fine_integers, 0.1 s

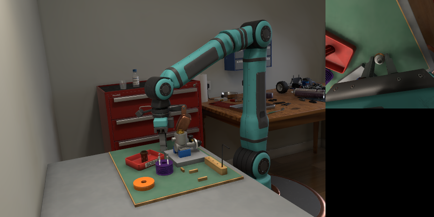R 532 129 21, 0 0 -100, -38 -93 0, 29. Camera 803 1072 372, -28 -94 -20, -95 30 -8
53173,12944,2099,-30822,6062,-4,2910

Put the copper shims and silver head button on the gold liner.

53079,13273,3772,-30810,6062,-35,2646
